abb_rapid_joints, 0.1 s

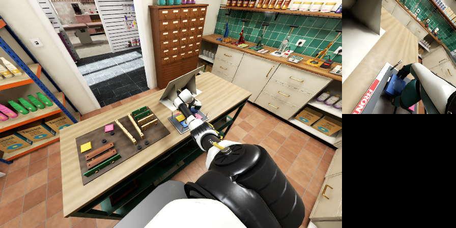R joints 31 31 51 -10 -80 84, 448 -622 47, 0 0 -100, -14 -99 0, 51, tips 15 14 124, 24 80 125, 7 80 125, -10 43 56, -22 42 50. Torso joints 429. Base. Head -40 46. Camera 55 -58 693, 53 -45 -72, -64 -77 0
MoveAbsJ [30.8,31.4,51.1,-10.4,-80.3,83.5], vmax, fine, tool0;
g_MoveTo 51.2;
Set_thumb [15.2,13.8,124.3];
Set_index [24.0,79.9,125.0];
Set_middle [6.6,80.2,125.4];
Set_ring [-10.0,43.1,55.8];
Set_little [-21.9,42.0,50.4];
Set_torso [428.8];
Set_base [0.0,0.0,0.0];
Set_head [-40.0,45.8];

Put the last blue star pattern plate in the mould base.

MoveAbsJ [30.9,31.1,50.4,-10.6,-80.0,84.2], vmax, fine, tool0;
g_MoveTo 36.2;
Set_thumb [16.1,28.5,122.3];
Set_index [23.4,72.2,124.3];
Set_middle [6.4,72.5,124.1];
Set_ring [-10.1,43.3,55.7];
Set_little [-21.4,41.6,50.7];
Set_base [-0.1,-0.1,0.0];
